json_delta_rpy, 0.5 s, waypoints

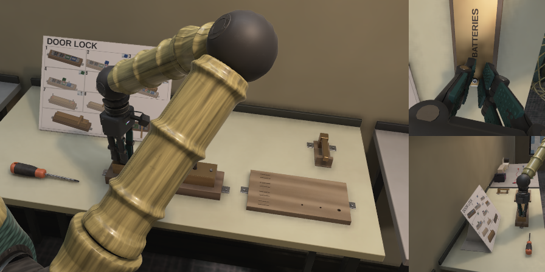R 605 -86 87, 0 -2 -100, -99 15 -1, 16. Base. Camera -261 -536 910, 76 19 -62, 28 -96 5

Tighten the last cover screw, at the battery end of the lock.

{"arm": {"position": {"x": 4.9, "y": 1.0, "z": -1.0}, "rotation": {"roll": 0.0, "pitch": 0.0, "yaw": 25.5}}, "base": {"forward": 0.1, "left": 0.0, "turn_left": 0.0}}
